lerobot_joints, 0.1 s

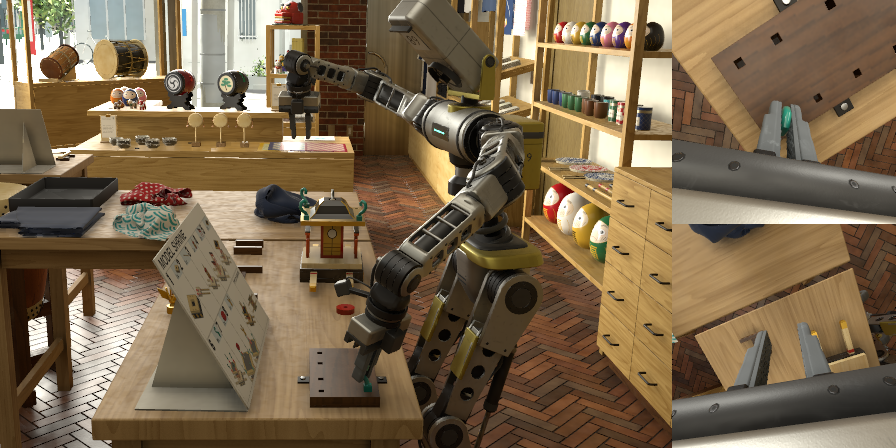R joints 127 70 -108 102 -85 116 -42, 377 -416 328, -9 -24 -97, -94 34 0, 30. L joints 81 67 -116 43 -44 65 86, 441 579 50, 20 -28 -94, -82 -57 0, 8. Torso joints 435. Base. Camera 769 1826 640, -21 -95 -24, -98 21 2
{"right_j1.pos": 126.9, "right_j2.pos": 70.0, "right_j3.pos": -108.1, "right_j4.pos": 101.9, "right_j5.pos": -84.7, "right_j6.pos": 115.5, "right_j7.pos": -41.7, "right_grip.pos": 27, "left_j1.pos": 81.4, "left_j2.pos": 67.5, "left_j3.pos": -115.9, "left_j4.pos": 42.7, "left_j5.pos": -44.0, "left_j6.pos": 64.6, "left_j7.pos": 86.3, "left_grip.pos": 7, "t1.pos": 434.5, "forward.pos": 0.0, "left.pos": 0.0, "turn_left.pos": 0.0}

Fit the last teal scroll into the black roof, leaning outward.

{"right_j1.pos": 126.9, "right_j2.pos": 70.1, "right_j3.pos": -108.1, "right_j4.pos": 101.9, "right_j5.pos": -84.7, "right_j6.pos": 115.5, "right_j7.pos": -41.7, "right_grip.pos": 27, "left_j1.pos": 82.0, "left_j2.pos": 67.8, "left_j3.pos": -116.0, "left_j4.pos": 43.2, "left_j5.pos": -44.5, "left_j6.pos": 64.9, "left_j7.pos": 86.7, "left_grip.pos": 0, "t1.pos": 434.5, "forward.pos": -0.1, "left.pos": 0.0, "turn_left.pos": 0.0}
